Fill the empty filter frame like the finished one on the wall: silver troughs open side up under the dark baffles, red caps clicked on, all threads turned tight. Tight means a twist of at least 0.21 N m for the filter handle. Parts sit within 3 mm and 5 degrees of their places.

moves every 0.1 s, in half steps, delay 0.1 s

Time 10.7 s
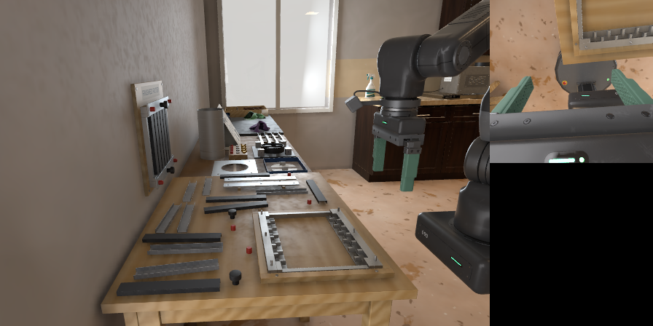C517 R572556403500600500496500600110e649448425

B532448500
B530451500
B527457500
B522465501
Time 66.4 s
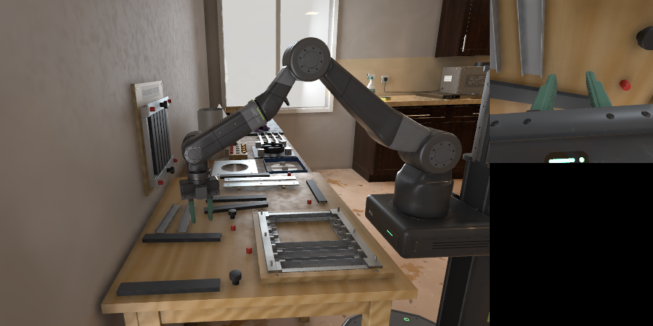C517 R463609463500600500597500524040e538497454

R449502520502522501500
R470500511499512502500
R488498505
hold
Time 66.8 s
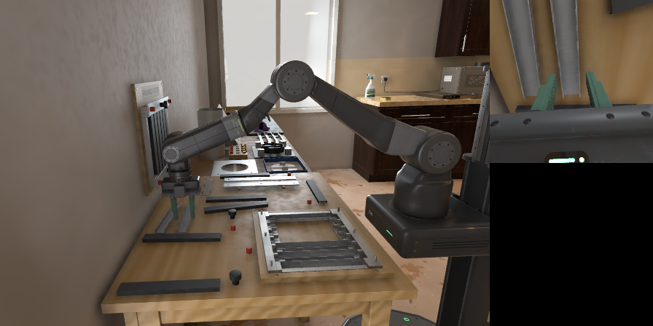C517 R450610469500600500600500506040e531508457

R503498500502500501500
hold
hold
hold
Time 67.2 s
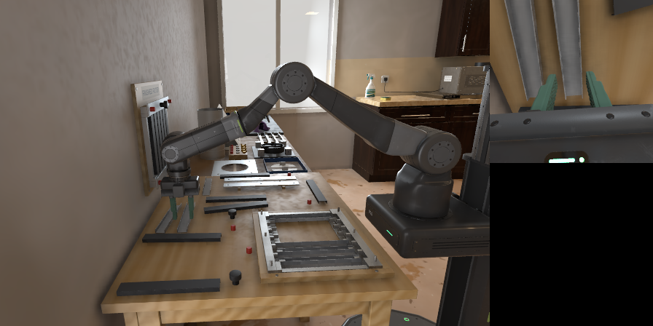C517 R450610469500600500600500505040e531508457

hold
hold
R501496498
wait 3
R503510500
R506522499
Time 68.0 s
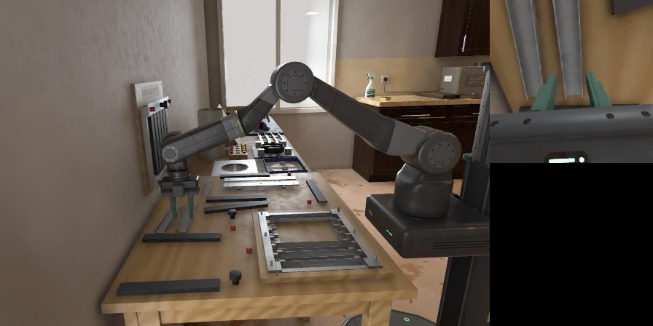C517 R450610469500600500600500505040e531508457

R506526499
R503522500
R500514500
R500504500
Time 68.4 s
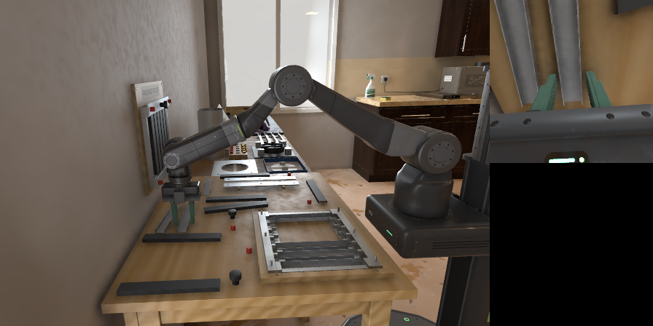C517 R450615469500600500600500505040e530510457

hold
R503498500500502500460
hold
hold
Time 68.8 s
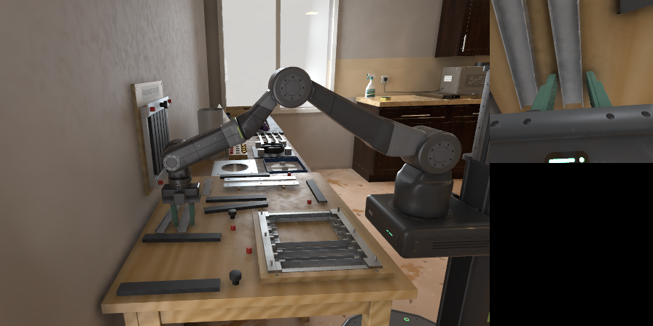C517 R450616469500600500600500505040e530511457

hold
hold
hold
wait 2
R503486500
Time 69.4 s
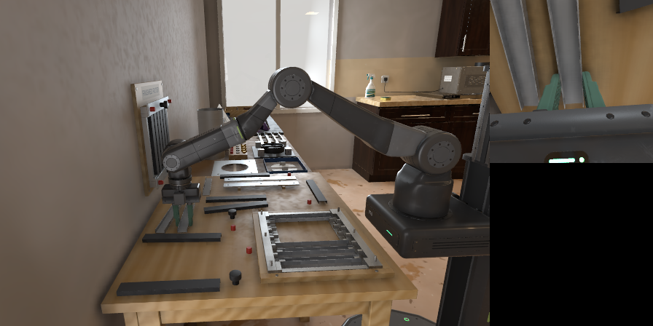C517 R450616469500600500600500505029e530511457

R503472500
R507454498500496500500
R518444497500492500500
R542452490500484500500
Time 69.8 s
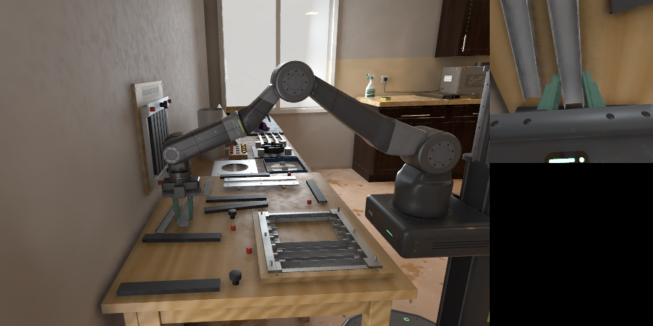C517 R451609468500600500600500507029e532508457

R568470484500474500500
R592484477498462499500
R611492473498454499500
R620494472498452499500
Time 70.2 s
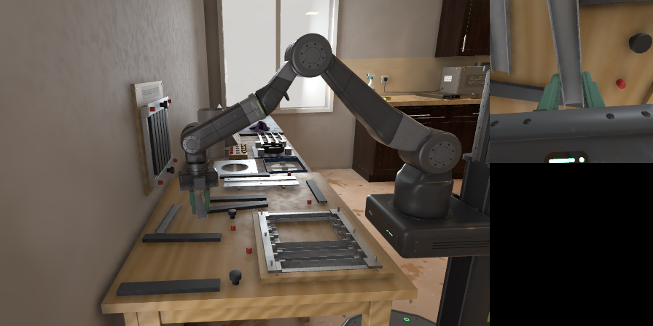C517 R467603464500600499595500530029e541493455

R622494472497450497500
R622494472497448497500
R622496472500450497500
R622496472500450497500
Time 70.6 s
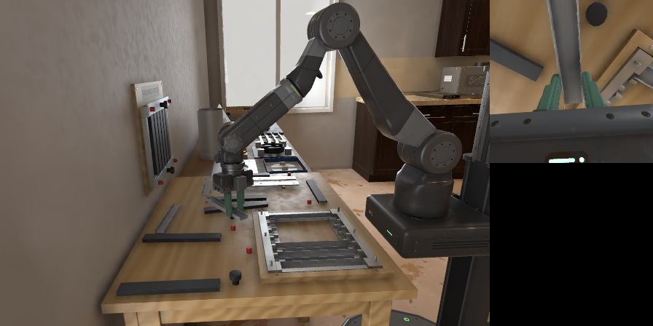C517 R494602458501600498577501564029e555477452

R622496472498450496500
R622494472498450496500
R621494473500450497500
R621494473498450499500
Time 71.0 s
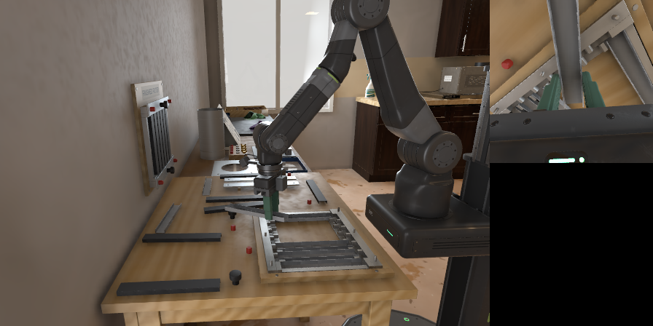C517 R521602452504600498547500588029e568467449

R620496472498450496500
R615496474498452496500
R606498476500456497500
R582506482500466497500
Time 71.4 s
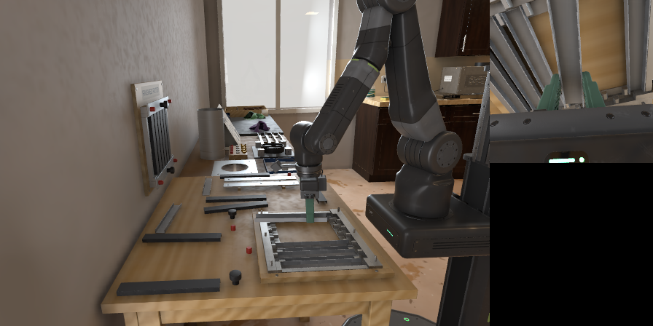C517 R547601446506600499511500599029e582460445

R557516488500476497500
R532522493498488499500
R514522499500496500500
R504514501
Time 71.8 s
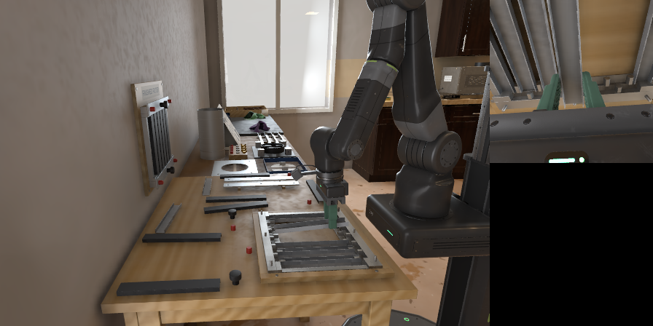C517 R558605444507600500495500600029e586459441

hold
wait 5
R500500500
hold
hold
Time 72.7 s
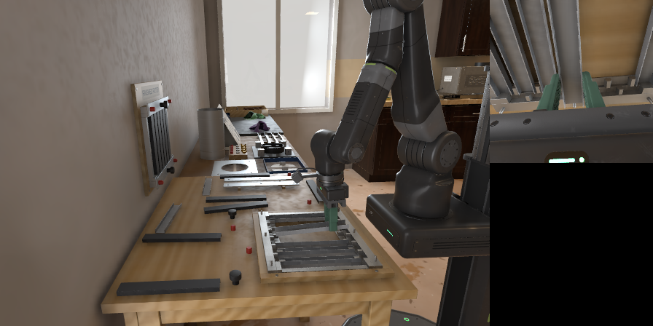C517 R558606444507600501495500600029e584460440

hold
R500508500
R500518500
R497522500500500497500
R499520502499500494500
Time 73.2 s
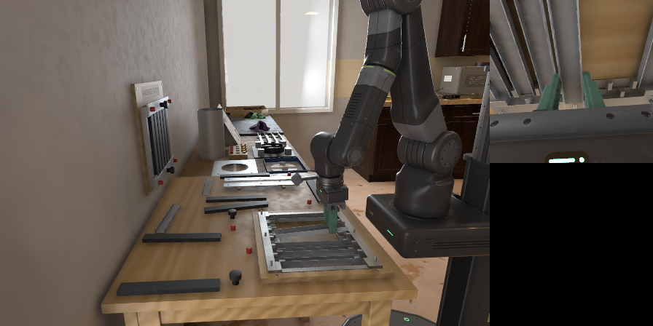C517 R558608443507600501495500600029e582462439

R499512502
R497506500
R498510499499500507500
R502518501500500513500
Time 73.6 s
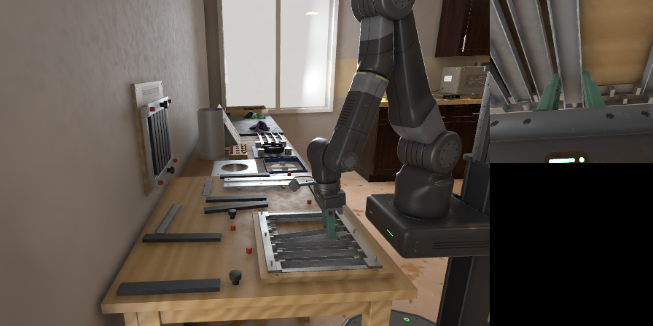C517 R557612443510600500495500600029e577464438

R502518501500500513500
R503512500500500510500
hold
hold
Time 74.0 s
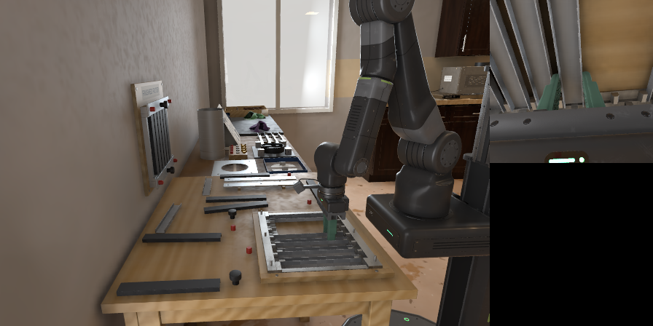C517 R557615443500600500495500600029e575466435

hold
R502500501500500500510
R502500501500500500503
hold
hold
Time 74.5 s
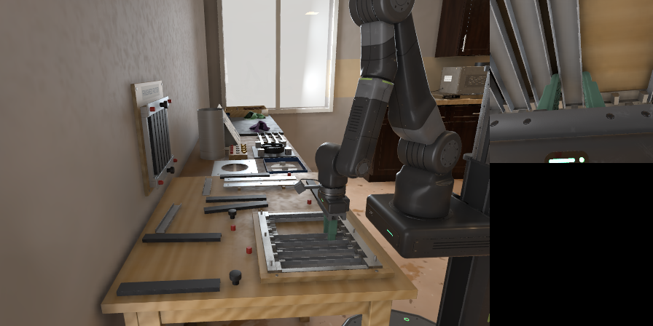C517 R557615443500600500495500600036e575466434

hold
hold
hold
hold
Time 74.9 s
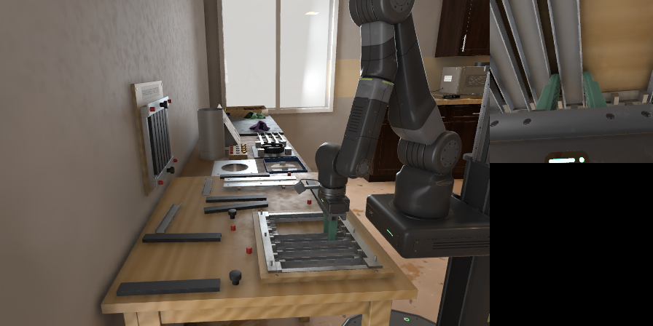C517 R557615443500600500495500600032e575466434

R502486501
R500472500
R493456502500504500500
R481450505500508500500
R454464511500518500500
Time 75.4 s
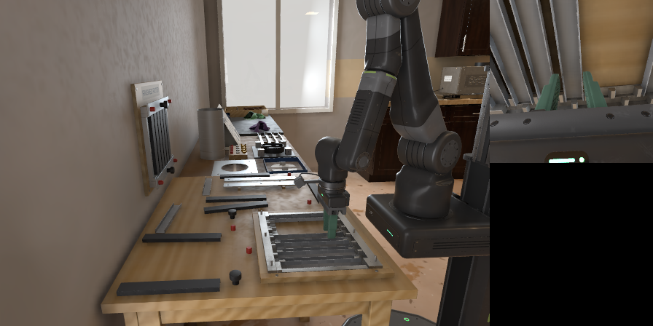C517 R556610443500600500497500600032e581462438

R425484515500530500508
R397498521500540500500
R380504525500546500500
R376506527500548500500
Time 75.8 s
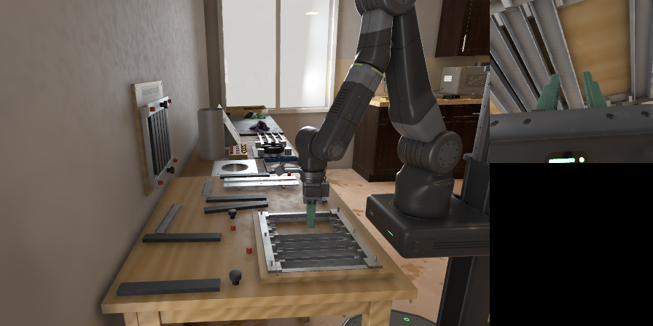C517 R541605446500600500518500598032e579462444

R375506526502548501500
R375506526502548501500
R375506526499550502500
R373504527500550503500
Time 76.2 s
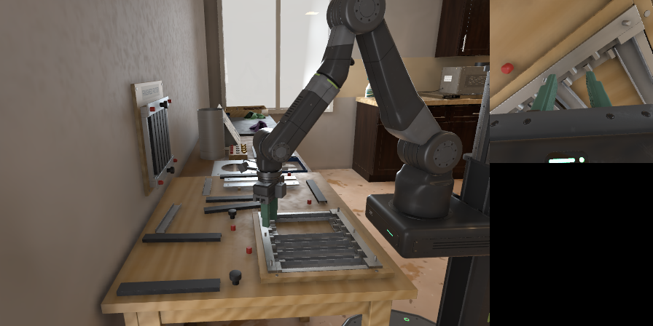C517 R513606452501600500552499585040e564471447

R375504529502548501500
R376504527502548501500
R375506526499550502500
R375506526499550502500
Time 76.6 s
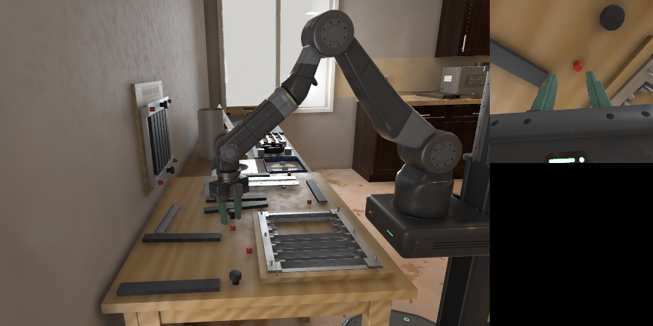C517 R484608458501600500580499559040e549483451

R375506526500548503500
R375504526500548503500
R379504524502548501500
R394504521502542501500
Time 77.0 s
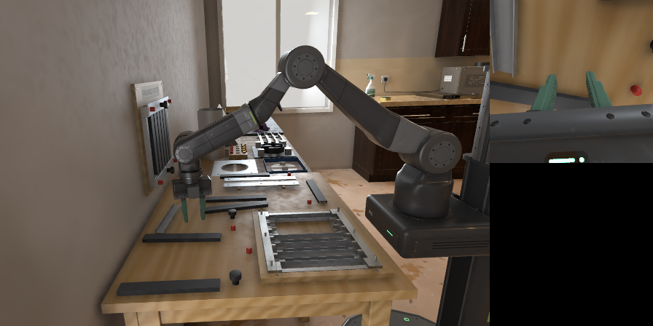C517 R456609464500600500597500525040e535502454

R413504517500534503500
R440500513500522503500
R465500507500514503500
R485498503
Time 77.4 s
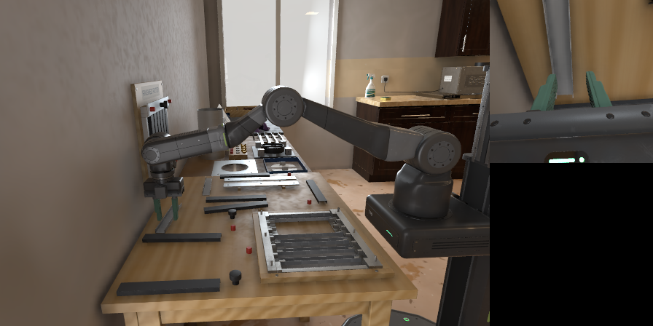C517 R437610468501600500600499499040e525525456

hold
hold
hold
hold
hold
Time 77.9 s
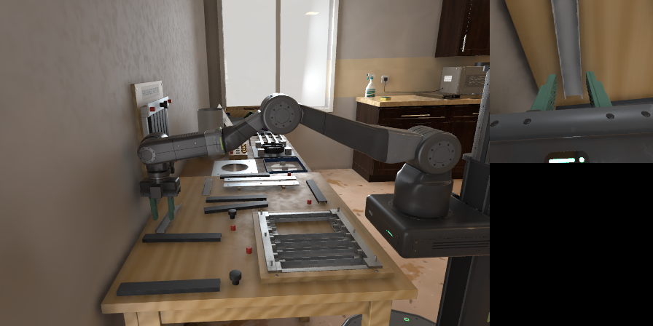C517 R434610468500600500600500496040e524528456

hold
R501496498
hold
R503498500
hold
R503500500
R503510500
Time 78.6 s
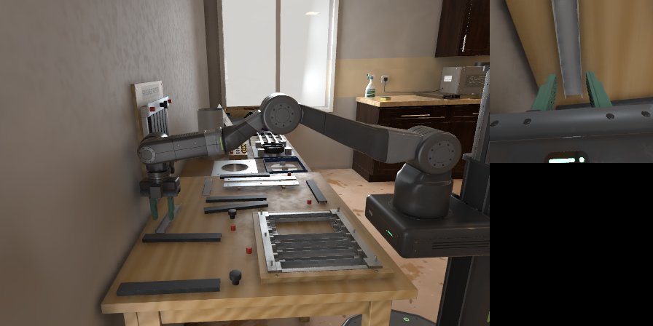C517 R434610468500600500600500496040e524528456

R503520500
R503524500
R503522500
R503514500
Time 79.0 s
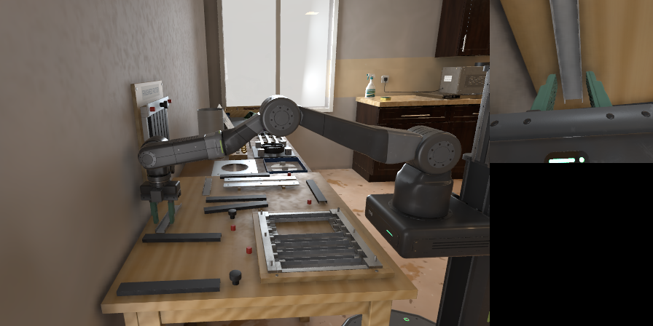C517 R434614468500600500600500496040e523530456

hold
hold
R502498501500500500460
R502498501
